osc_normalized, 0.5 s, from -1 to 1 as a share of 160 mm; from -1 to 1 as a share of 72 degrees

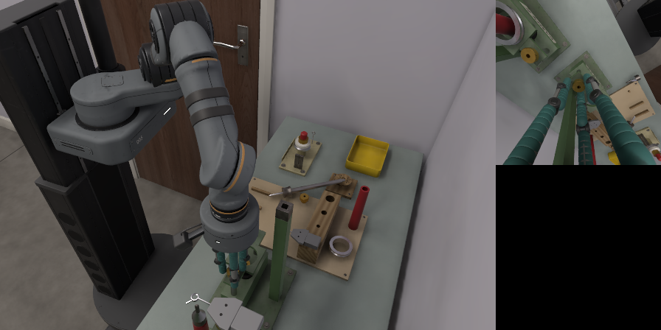R 484 -217 139, 1 0 -100, -100 2 -1, 31. Base. Camera 654 -574 805, -26 68 -68, 93 36 0

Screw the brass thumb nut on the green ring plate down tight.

[0.001, -0.001, -0.001, 0.000, 0.000, -0.162, 0.76, 0.000, 0.000, 0.000]
